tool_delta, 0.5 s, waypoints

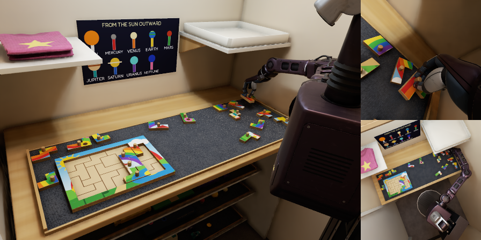R 369 494 1160, 0 100 0, -59 0 80, 7, tips 12 31 104, 20 50 105, 5 49 104, -8 35 52, -18 34 47. Base. Camera 572, 3 49 87, 100 -7 0

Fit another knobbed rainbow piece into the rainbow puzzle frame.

R692486499500500519496t500503499i500499499m500500500r500500500l500500500 B500500500
